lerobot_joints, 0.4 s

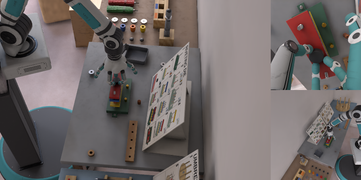R joints 31 18 124 0 38 70, 428 -217 128, 0 0 -100, -19 -98 0, 34, tips 0 -24 146, 90 -29 145, 14 21 146, -15 20 146, -90 -29 145. Torso joints 686. Base. Camera 191 -1216 1346, 19 59 -79, 95 -31 0
{"j1.pos": 30.6, "j2.pos": 18.2, "j3.pos": 124.0, "j4.pos": 0.1, "j5.pos": 37.6, "j6.pos": 70.5, "grip.pos": 21, "thumb_x.pos": 0.0, "thumb_y.pos": -23.7, "thumb_z.pos": 145.5, "index_x.pos": 89.6, "index_y.pos": -29.0, "index_z.pos": 144.6, "middle_x.pos": 14.4, "middle_y.pos": 21.2, "middle_z.pos": 145.8, "ring_x.pos": -14.8, "ring_y.pos": 20.4, "ring_z.pos": 145.9, "little_x.pos": -89.8, "little_y.pos": -29.2, "little_z.pos": 145.3, "t1.pos": 686.2, "forward.pos": 0.0, "left.pos": 0.0, "turn_left.pos": 0.0}

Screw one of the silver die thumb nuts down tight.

{"j1.pos": 30.6, "j2.pos": 18.3, "j3.pos": 124.0, "j4.pos": 0.1, "j5.pos": 37.6, "j6.pos": 70.5, "grip.pos": 27, "thumb_x.pos": 0.0, "thumb_y.pos": -29.0, "thumb_z.pos": 146.2, "index_x.pos": 110.2, "index_y.pos": -35.9, "index_z.pos": 131.2, "middle_x.pos": 17.0, "middle_y.pos": 24.6, "middle_z.pos": 146.4, "ring_x.pos": -17.3, "ring_y.pos": 23.6, "ring_z.pos": 146.6, "little_x.pos": -109.2, "little_y.pos": -35.9, "little_z.pos": 132.1, "t1.pos": 686.3, "forward.pos": 0.0, "left.pos": 0.0, "turn_left.pos": 0.0}
